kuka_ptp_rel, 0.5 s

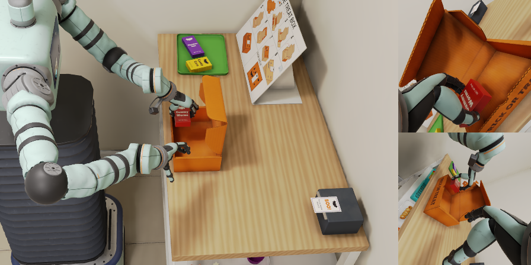R joints 47 94 -68 125 62 -14 2, 429 -277 1011, 43 0 -90, 46 86 22, 81, tips 12 -10 103, 18 89 104, 4 90 106. L joints 44 -2 -43 92 41 -135 95, 459 -30 970, 0 22 -97, -100 1 0, 46, tips 13 -10 104, 18 -68 106, 3 -68 105. Torso joints 331. Base. Camera 330 -1228 2190, 11 67 -73, 99 -9 6

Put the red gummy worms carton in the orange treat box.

R: PTP_REL {A1 -0.09, A2 0.13, A3 0.37, A4 0.36, A5 -0.29, A6 -0.36, A7 0.58}
L: PTP_REL {A1 17.74, A2 -3.73, A3 -13.01, A4 -19.65, A5 10.61, A6 9.64, A7 12.19}
L: GRIP(31.0)
